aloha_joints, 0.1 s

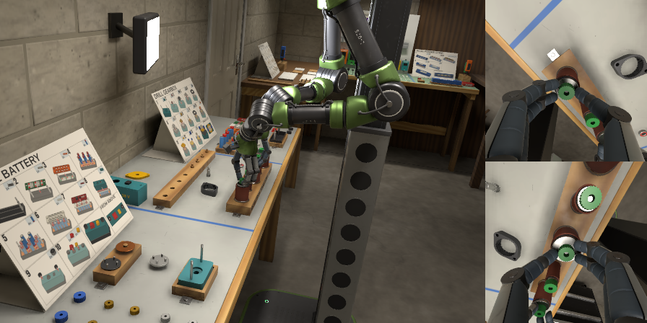R joints -63 -24 113 -26 -59 -137, 242 11 106, -1 -1 -100, -89 -46 1, 24, tips 0 -21 145, 12 20 146, -12 20 146. L joints -1 -42 122 31 -54 128, 239 172 106, -2 0 -100, 75 -66 -2, 24, tips 0 21 145, 12 -19 146, -12 -20 146. Torso joints 836. Base. Camera -20 1394 648, 20 -91 -36, -97 -24 8
[-0.024, -0.726, 2.135, 0.536, -0.934, 2.231, 0.19, 0.000, 0.021, 0.145, 0.012, -0.019, 0.146, -0.012, -0.020, 0.146, -1.104, -0.414, 1.980, -0.447, -1.028, -2.395, 0.19, 0.000, -0.021, 0.145, 0.012, 0.020, 0.146, -0.012, 0.020, 0.146, 0.836, 0.000, 0.000, 0.000]

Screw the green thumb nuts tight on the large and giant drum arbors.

[-0.135, -0.748, 2.139, 0.375, -0.774, 2.541, 0.16, 0.000, 0.022, 0.145, 0.012, -0.016, 0.146, -0.012, -0.016, 0.146, -1.051, -0.435, 1.990, -0.305, -0.917, -2.647, 0.17, 0.000, -0.022, 0.145, 0.012, 0.015, 0.146, -0.012, 0.016, 0.146, 0.836, 0.000, 0.000, 0.000]
